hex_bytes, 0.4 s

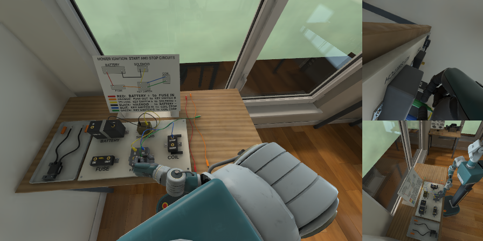R -190 566 168, -40 32 86, -91 -1 -41, 0, tips 15 36 107, 19 56 108, 7 45 63, -10 43 56, -22 42 51. Base. Head -29 57. Camera 645, 0 84 54, 100 0 0

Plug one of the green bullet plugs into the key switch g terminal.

7E77FF783800800800F757C26EF88A7DD8EA89C800800800800800800800800800800800800800800
